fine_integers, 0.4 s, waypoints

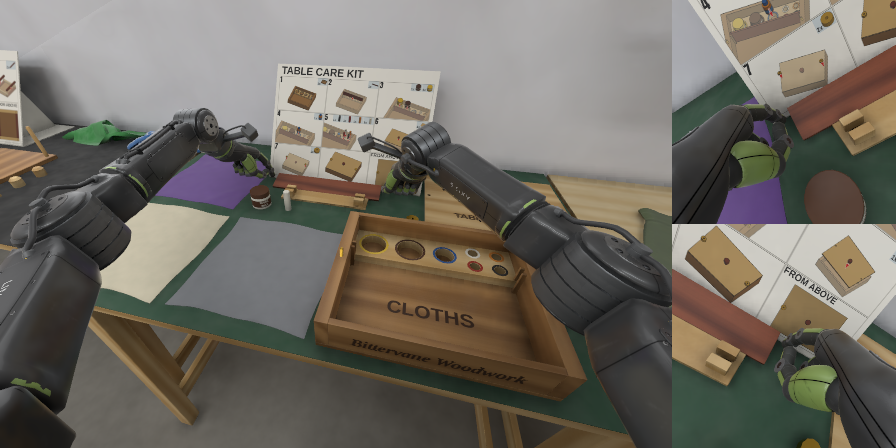R 694 23 19, -1 16 -99, 100 0 -1, 0, tips 32 78 94, 29 110 121, 5 40 64, -10 38 59, -22 38 54. L 697 367 18, 0 -16 -99, -100 1 0, 0, tips 33 -78 95, 29 -110 121, 6 -40 64, -10 -38 59, -22 -38 54. Base. Camera 107 21 414, 76 17 -63, 22 -97 0
69445,2258,1929,-21392,-21299,-1674,0,3242,7785,9439,2879,10963,12122,538,4019,6393,-967,3809,5867,-2208,3761,5446,69735,36747,1782,21221,-21456,1748,0,3282,-7798,9451,2907,-10965,12120,563,-3983,6386,-958,-3778,5908,-2204,-3762,5447,0,0,0

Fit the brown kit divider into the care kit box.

69383,2293,1693,-21390,-21302,-1671,0,3284,7866,9504,2886,10966,12119,528,4057,6369,-968,3812,5859,-2192,3771,5447,69769,36774,1517,21223,-21454,1743,0,3267,-7840,9495,2914,-10968,12117,560,-3985,6376,-959,-3782,5902,-2191,-3771,5447,-18,2,0
